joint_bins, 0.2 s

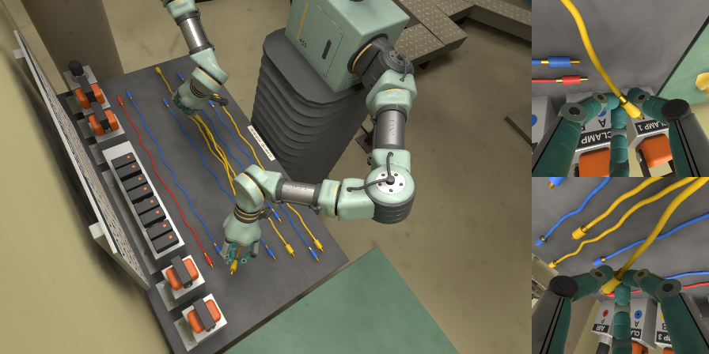R joints 106 10 -127 109 116 -96 98, 461 -132 101, 16 -43 -89, 90 43 -5, 9, tips 0 -17 149, 8 6 147, -7 7 147. L joints 99 49 -118 102 88 -87 35, 569 377 103, 33 33 -88, -64 77 5, 8, tips 0 17 150, 7 -6 148, -7 -6 147. Torso joints 416. Base. Camera 725 536 962, -36 -33 -87, -83 53 15

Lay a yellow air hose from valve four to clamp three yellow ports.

123 138 134 126 111 129 98 0 128 128 128 128 128 128 128 128 128 125 115 131 134 128 128 130 0 128 128 128 128 128 128 128 128 128 128 128 128 128
